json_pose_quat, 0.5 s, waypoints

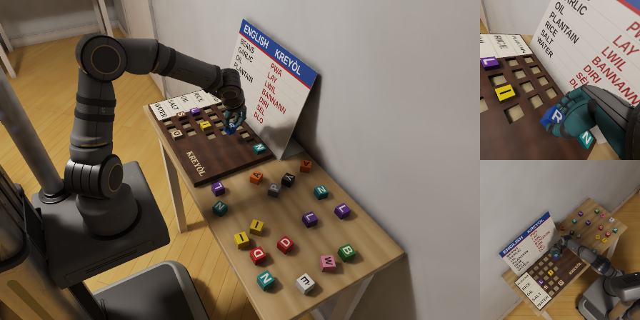R 475 133 87, -28 12 -95, 91 35 -23, 26, tips 13 21 105, 17 59 105, 3 59 105. Base. Camera 102 -632 755, 34 64 -69, 88 -47 0
{"arm": {"position": [0.475, 0.133, 0.087], "rotation": [0.153, -0.569, -0.807, 0.033], "gripper": 0.026, "thumb": [0.013, 0.021, 0.105], "index": [0.017, 0.059, 0.105], "middle": [0.003, 0.059, 0.105]}, "base": [0.000, 0.000, 0.000]}

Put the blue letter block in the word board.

{"arm": {"position": [0.482, 0.231, 0.073], "rotation": [0.153, -0.697, -0.700, -0.005], "gripper": 0.011, "thumb": [0.012, 0.031, 0.103], "index": [0.018, 0.053, 0.104], "middle": [0.003, 0.057, 0.105]}, "base": [0.000, 0.000, -0.001]}
